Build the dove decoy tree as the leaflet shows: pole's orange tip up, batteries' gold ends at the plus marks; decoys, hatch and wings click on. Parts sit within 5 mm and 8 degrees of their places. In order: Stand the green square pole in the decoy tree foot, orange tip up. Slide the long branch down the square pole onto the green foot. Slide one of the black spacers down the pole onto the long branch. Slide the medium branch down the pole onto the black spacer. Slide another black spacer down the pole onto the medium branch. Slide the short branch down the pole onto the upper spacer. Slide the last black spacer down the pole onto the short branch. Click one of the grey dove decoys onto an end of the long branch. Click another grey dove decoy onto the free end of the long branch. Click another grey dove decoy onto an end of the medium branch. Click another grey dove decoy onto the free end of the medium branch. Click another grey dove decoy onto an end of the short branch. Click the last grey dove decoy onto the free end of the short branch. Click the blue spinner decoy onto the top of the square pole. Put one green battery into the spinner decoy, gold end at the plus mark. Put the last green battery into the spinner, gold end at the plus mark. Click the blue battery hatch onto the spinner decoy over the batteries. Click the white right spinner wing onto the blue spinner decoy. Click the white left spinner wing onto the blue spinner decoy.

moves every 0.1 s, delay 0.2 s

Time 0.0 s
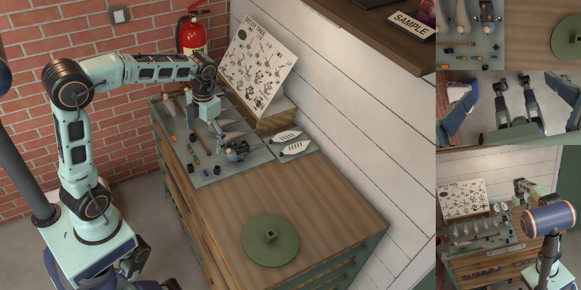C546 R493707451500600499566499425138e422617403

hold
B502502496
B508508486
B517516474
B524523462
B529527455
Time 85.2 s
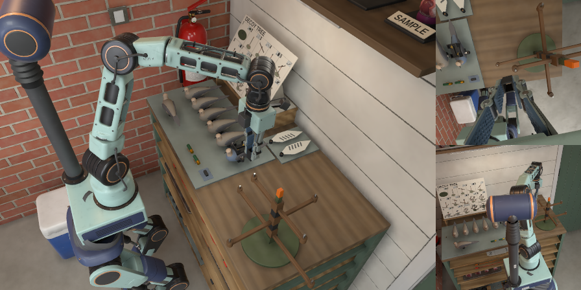C546 R533694424499600500552500415021e449624443

R526481460500501500500e539518490
R525484460e538519483
R520493467500501499500
R514500476500502499500
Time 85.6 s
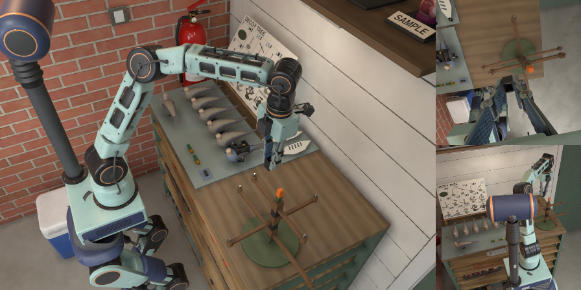C546 R544685406499600499551500414021e467631438

R508502488
hold
hold
hold
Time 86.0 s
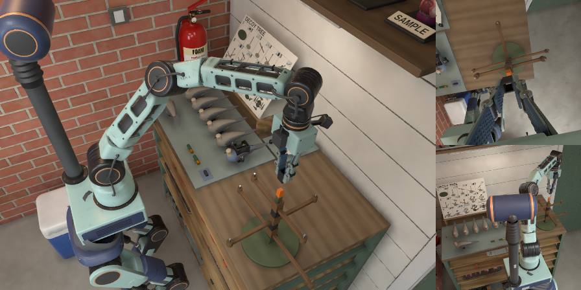C546 R549684397500600500549500413021e472634434

R499511500499500500500
R499523501
R500525501
R500520500
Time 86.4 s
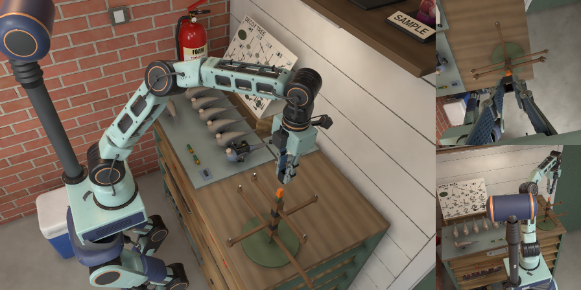C546 R549688398500600499549499413021e471634436

R500517499
R500516500
R500522500
R500529500e502503507
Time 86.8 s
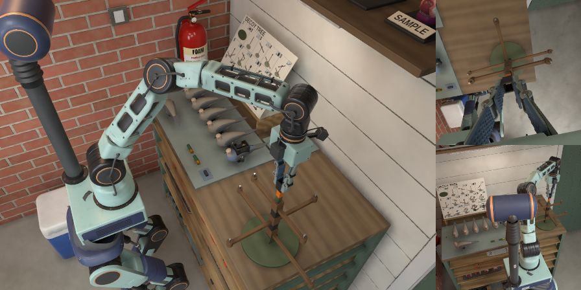C546 R549697397500600499549499413021e471634437

R500526500e503504507
R500518499
R500509500
hold
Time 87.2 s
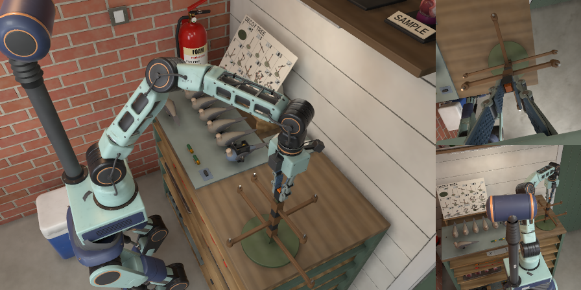C546 R549708397500600499549499413021e472635440

hold
R500500500
R500500500500500500515
hold
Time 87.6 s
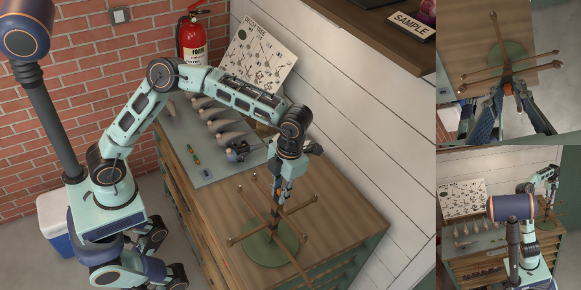C546 R549709397500600499550499413021e472635440

hold
hold
hold
hold
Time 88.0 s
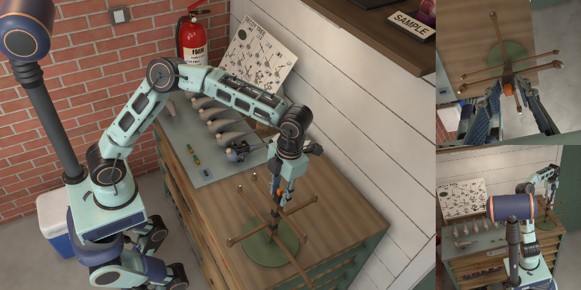C546 R549709397500600499549499413036e472635440

R500486500
R500472502
R498468511
R497472522501501499527
R496480537
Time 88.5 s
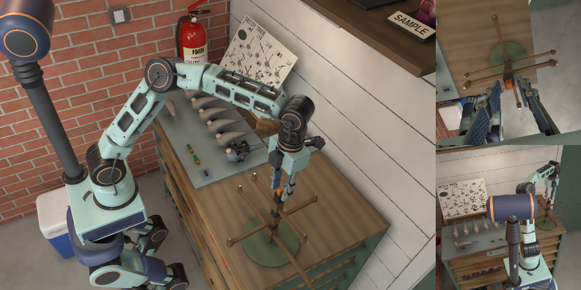C546 R549699399500600499549499413036e470634439

R493488548501500498500e479490518
R492496552501500498500
R491500552
R490503553501501499500
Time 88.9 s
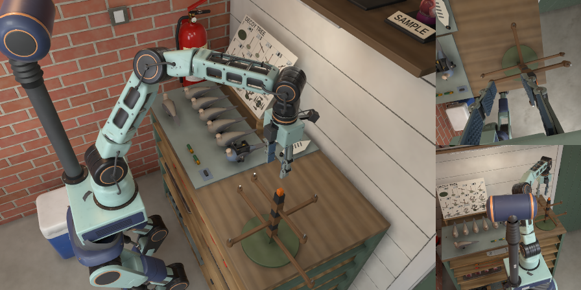C546 R546693419503600500549498413063e461629446

R489505553
R488506552501500499500e480496513
R488507551502500499500e481497513
R487508552e482497512
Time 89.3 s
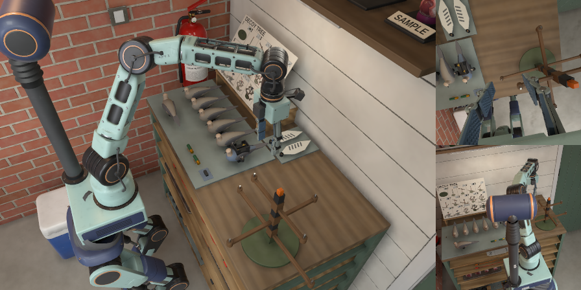C546 R542695442505600501548498412063e451626452

R486509550501500499500e483498511
R486510550501500499500e484499511
R486510550501501499500e486501511
R485511550501501499500e487502512
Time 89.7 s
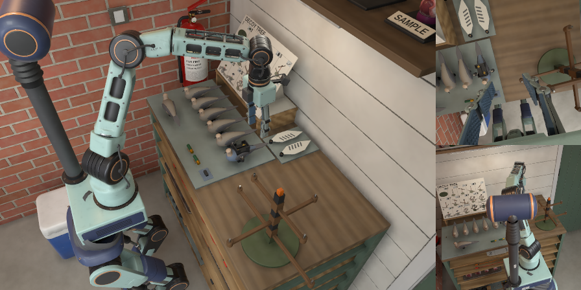C546 R536699464507600502548498412063e443626457

R484512550501500499500e488503513
R483512549502500499500e489503514
R483512549
R483512549501500499500
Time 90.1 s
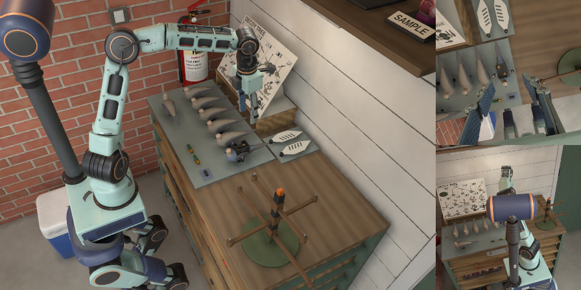C546 R529704487509600503547499412063e438627463

R482513550501500499500
R481514549501500499500
R481514549501500499500e490510520
R480514548501500499500e489512521
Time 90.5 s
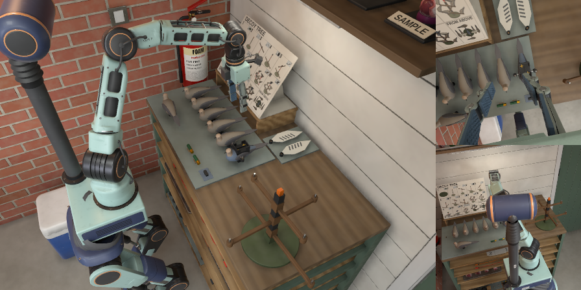C546 R521710508511599504547499412063e434630470

R480515548501500499500e490513520
R480515547502501498500e491513519
R479516547e491515520
R478516547501500499500
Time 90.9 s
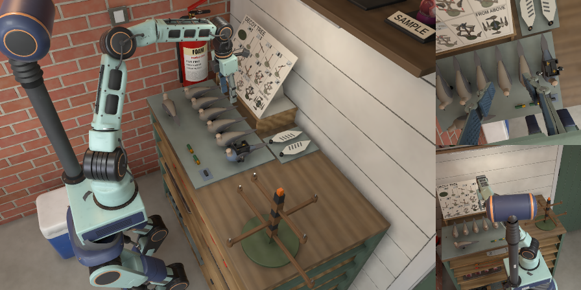C546 R512717530513599505546499411063e430636480

R479516546501500499500
R478516545
R476517546502500499500
R477518545501500498500
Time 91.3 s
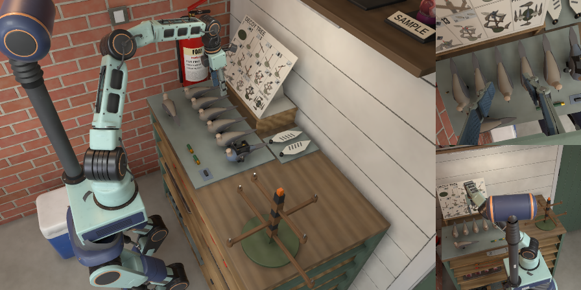C546 R503724550514599506545499411063e427644489

R476518544501500498500e492525521
R476519543e493526520
R476520543502500499500e496527519
R476521542502501499500
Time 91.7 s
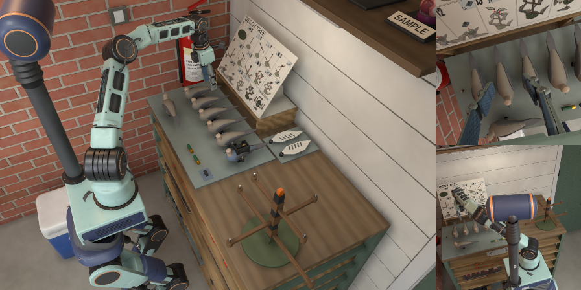C546 R492732570517598506545498411063e424655498

R475523540502501499500
R481522531502500498500
R487518520
R494510510
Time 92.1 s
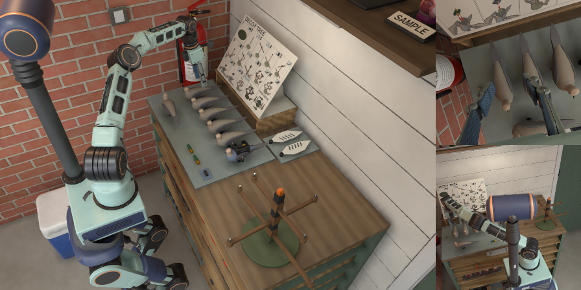C546 R482742587519598508544499410063e424668506

R498503503
hold
hold
hold
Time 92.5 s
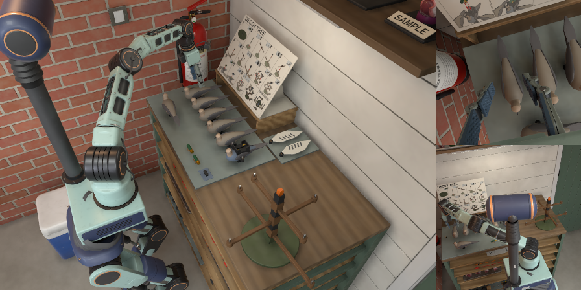C546 R480744589520598509545499411063e424670507

hold
R501510500
R502521500500501500500
R501530500
R500533500
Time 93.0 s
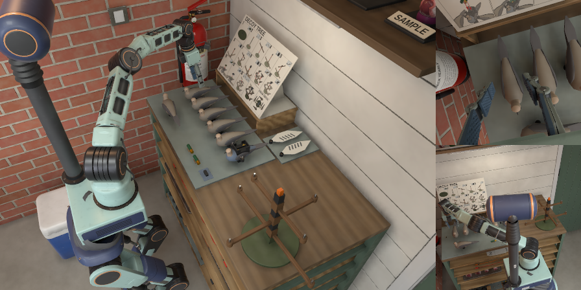C546 R480747589519598509545499410063e424672507

R500528500
R500518501
R500508500
hold
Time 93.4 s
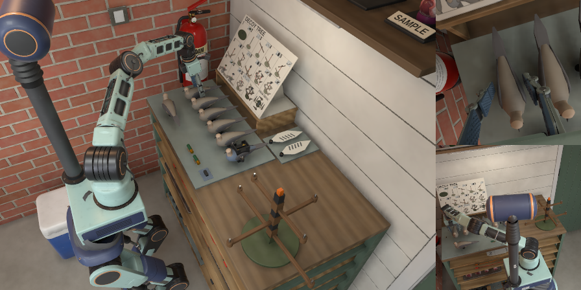C546 R480760589519598509544499410063e423676509

hold
hold
R500500500500500499460
R500500500500500499460
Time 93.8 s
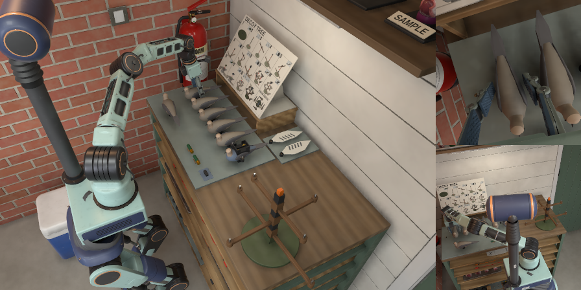C546 R480761589520598509544499410063e423676509

R500500500500500500460
R500500500500500500460
R500500500500500500490
R500500500500500500490
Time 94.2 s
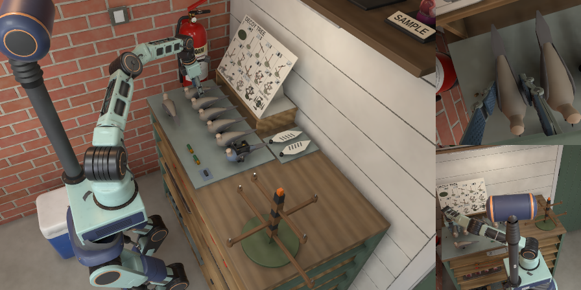C546 R481761589520598509544499410048e423676509

R500500500500500500490
hold
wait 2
R500487500
R501473499e500492498
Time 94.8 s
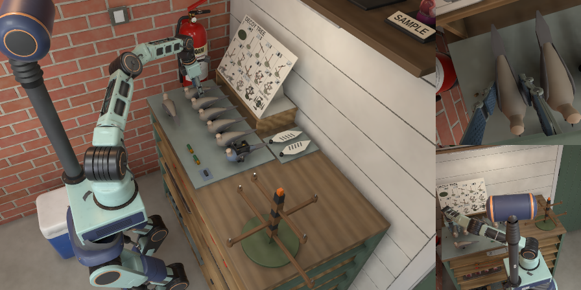C546 R480761589520597509544499410048e423676509

R506465494
R512468487
R522469478
R528472470
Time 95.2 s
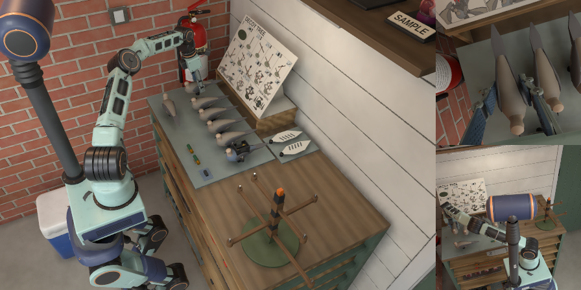C546 R483748587520597509544499410048e423670506

R530475466
R531476463499499500500
R531478462e506477485
R529480462e506480486
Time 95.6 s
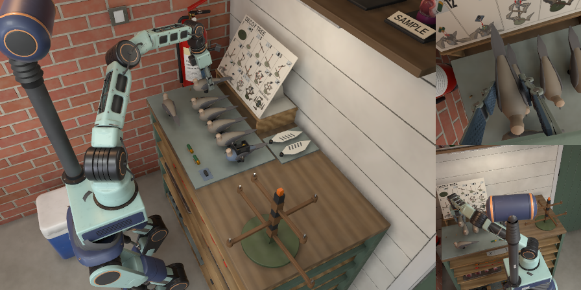C546 R496736572520598509545499411048e426657499

R529480461e508480484
R528481461e509481483
R529481459e510482483
R529481458500499500500e510483483
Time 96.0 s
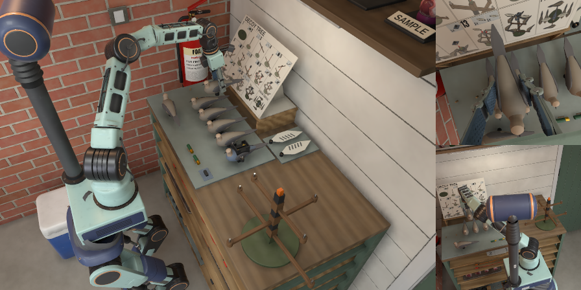C546 R509728555520598509545499411048e429648492

R527483459
R526483458
R526484457
R527484456
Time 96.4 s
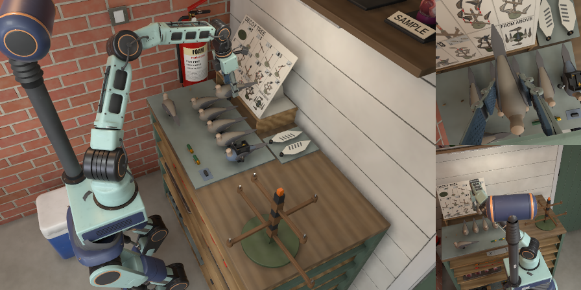C546 R521720537519598510546500411048e433640484

R525485457499500500500
R524485456e510491485
R523486456e510492486
R523486455e511493484
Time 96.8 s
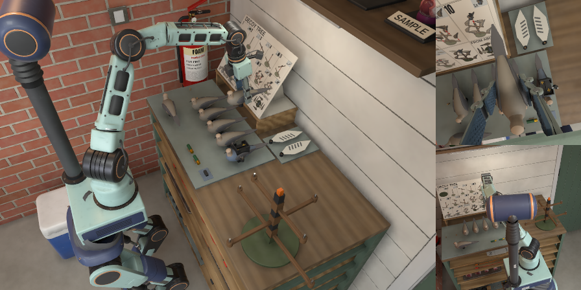C546 R532713517519598509546499411048e439635476

R523486454e512493483
R522487454e513494484
R521488454499499500500e513495485
R521489453e513497485
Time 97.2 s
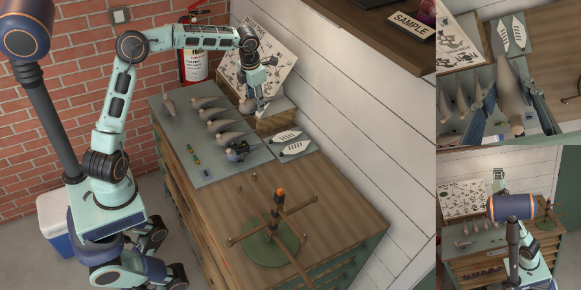C546 R542707497519598509546499411048e444632468

R521489452e514498485
R520489453e514498485
R519490453e515499485
R518491453e516501486
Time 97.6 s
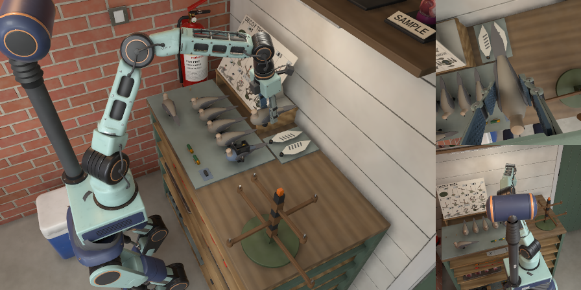C546 R551702475519598509547499412048e451630462

R518491451500500499500e517502486
R517492451
R516493450
R516494451500499500500
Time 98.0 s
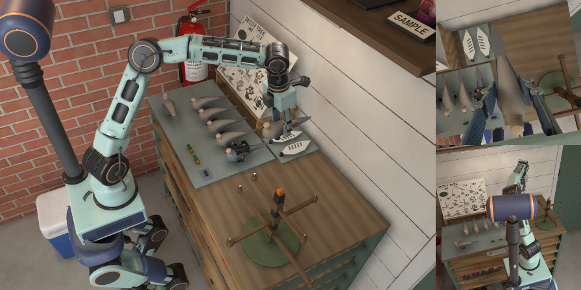C546 R560698451519598509547499412048e458631455

R516495450
R514497450
R513497450
R512498450e522510481
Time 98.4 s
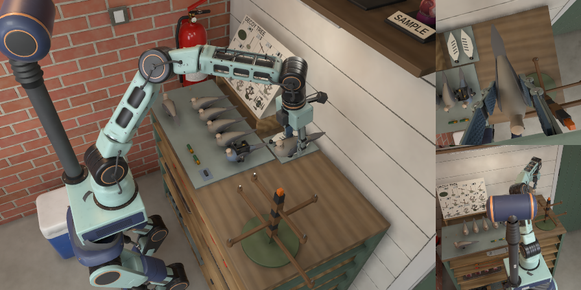C546 R565697432518598509548499412048e467634446

R512500449
R511502450
R510503449
R509505449499499499500
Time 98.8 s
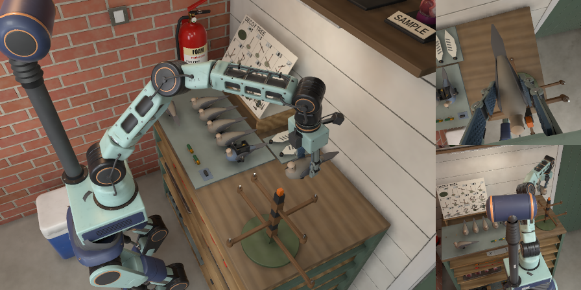C546 R571696409518598509547499412048e477639435

R509508448
R508511450
R506514450500500500500
R505518451e516522467
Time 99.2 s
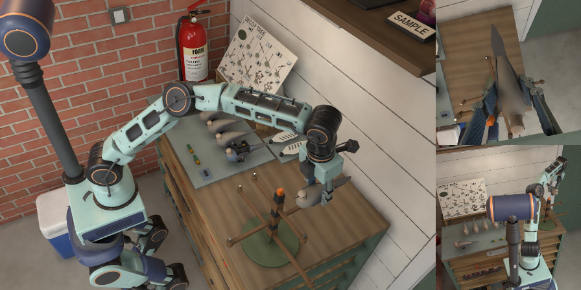C546 R574700387518598509548499413048e485645421

R504524453e514523470
R503530457e512521473
R502536463
R501541469
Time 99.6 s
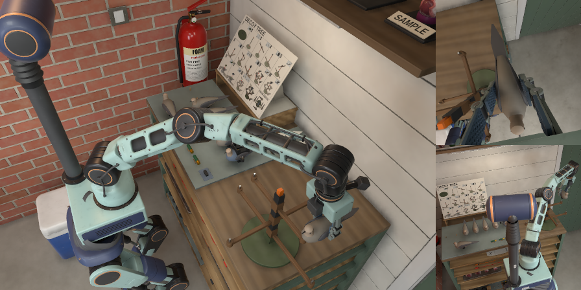C546 R576710366518598509549500413048e491656407

R501546479
R501547487499499499500
R500541494
R499530498
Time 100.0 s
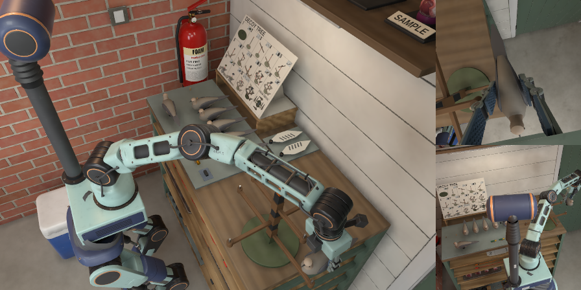C546 R576732356518598509550499413048e494662403

R500515500
R500504500
hold
hold
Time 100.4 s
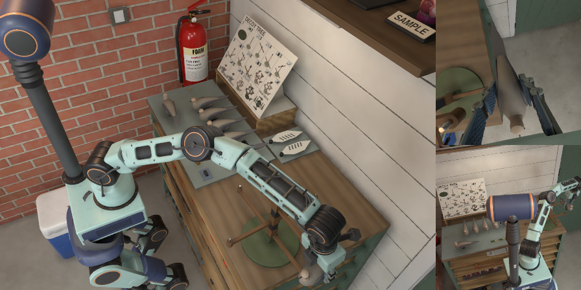C546 R576738355519598509550498413048e495663404

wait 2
R500509501501500501500
R500517501
R501520500e505509502
R500518499501500500500
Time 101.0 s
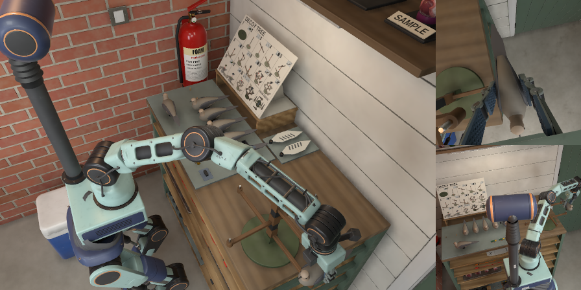C546 R576742355518598510550500413048e496665404

R501517498503500502500
R501518495506500504500
R501519496506500503500
R500519498505500502500
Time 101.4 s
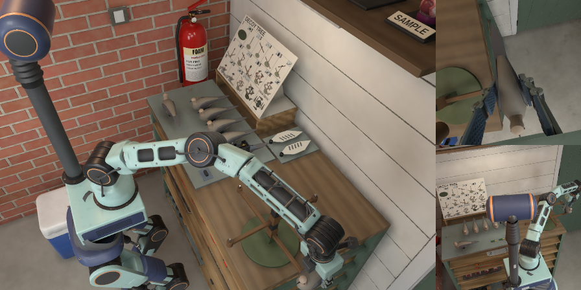C546 R576749355515598513550504413048e498673399

R500522500504500502500
R500525501503500502500
R500523501
R500520501
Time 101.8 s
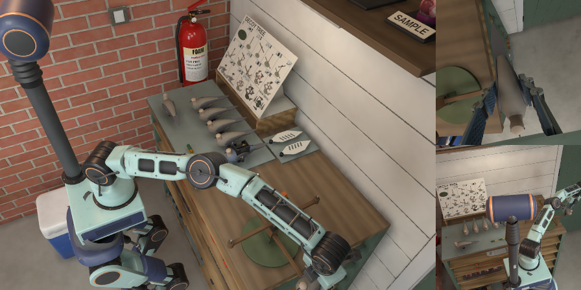C546 R577753354512597520549511414048e498680392

R499510502499500500500
R499499502497500498500
R499491504494500497500
R499484504492500496500
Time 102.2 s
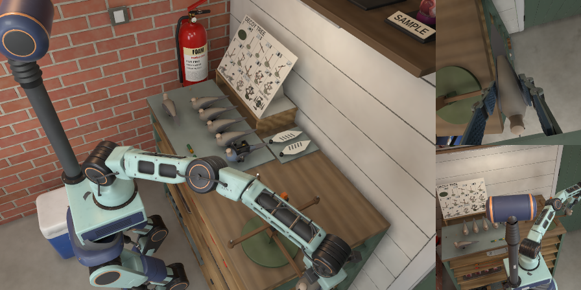C546 R576753354513597519549510414048e498676395

R498483505492500496500
R498485505494500497500e496479525
R498492503497500499500
hold
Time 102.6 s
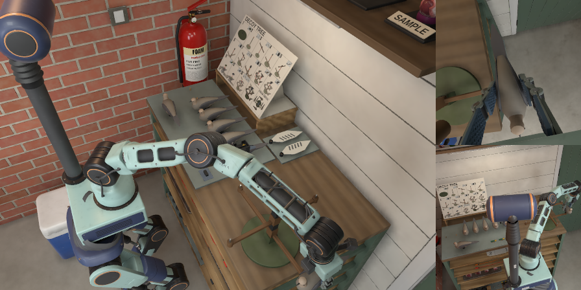C546 R576746356519598508550497413048e496664407

hold
hold
R501504499503500501500
R502509497505500502500
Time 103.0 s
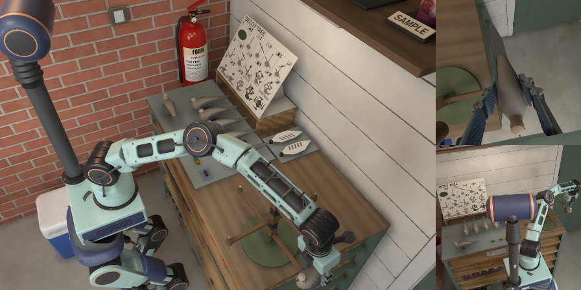C546 R575745356519598506550495413048e496663408

R502510496506501503500
R501508496505501502500
R500504499
R500501500501500500515
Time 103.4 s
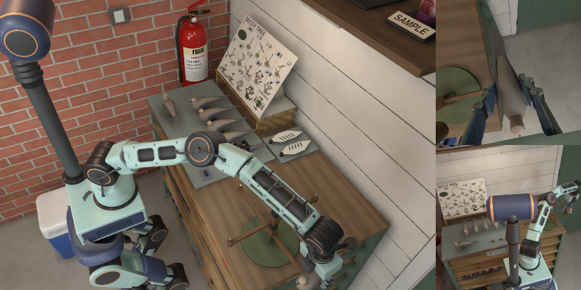C546 R576749355516598512550503413048e498670401

hold
hold
hold
hold
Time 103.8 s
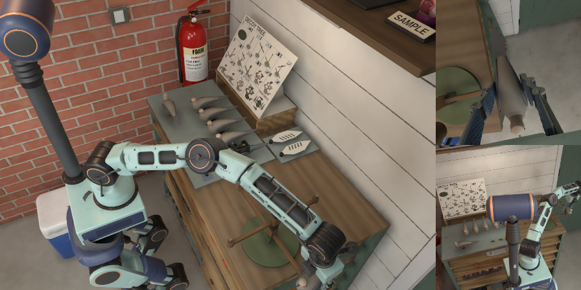C546 R576749355516598514550504413063e498670400

hold
R500487500
R500471500
R500458500
R500452500
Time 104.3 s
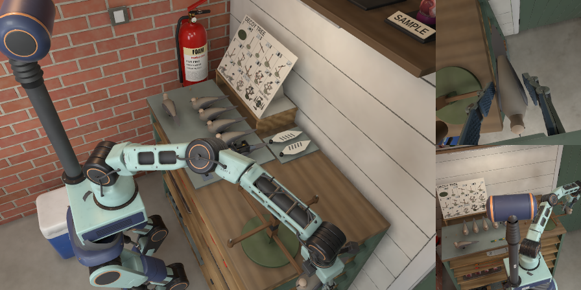C546 R576745355516598514550504413063e497668400

R500449504500503501500
R501451511499505501505
R502455522498508501500
R502462533499509501500
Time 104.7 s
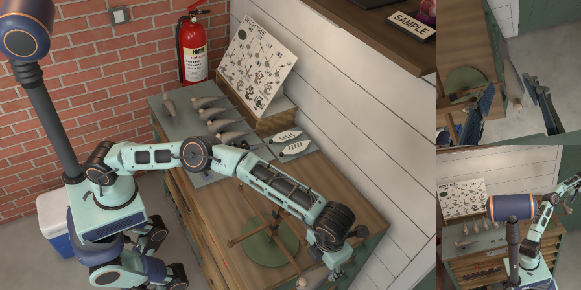C546 R576724356516598513547504412063e494664398

R502470542499510501500e494478538
R500477547498510501500e493476546
R498483550498510501500e490477547
R497487550498510501500
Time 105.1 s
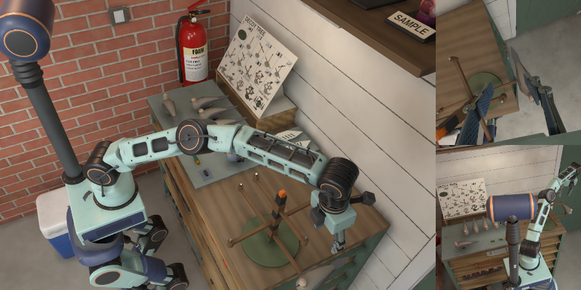C546 R577709371517598508534502406068e491654413

R496491550498509501500
R494493552499509501500
R491495552499509501500
R490496552499509502500
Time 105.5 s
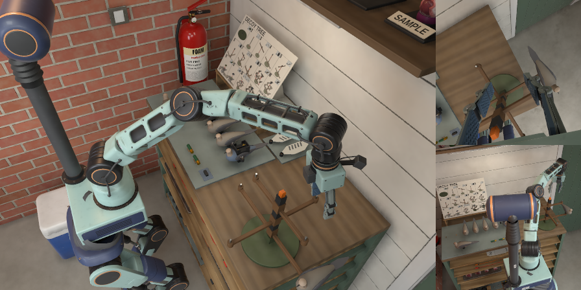C546 R576703393517599502520499402068e485645432

R489498551499509502500e484494535
R488500551499509501500
R487502550499509501500
R485502548499509502500
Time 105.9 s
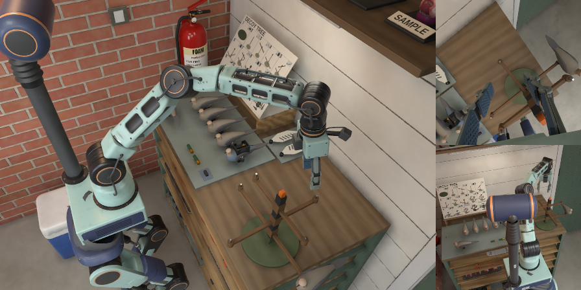C546 R571702416516599498505497400068e476641448

R484503549499508502500
R482504550499508502500e482501529
R481505549499509502500
R480506548499509502500
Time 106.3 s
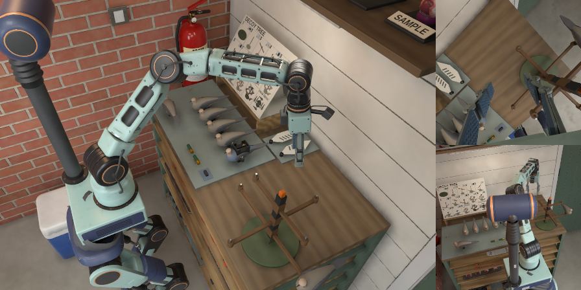C546 R564703438514599494492495400068e468640460

R478507548499509502500
R477507546499508502500
R476508546499508502500e481505522
R475508545500509502500e481506522
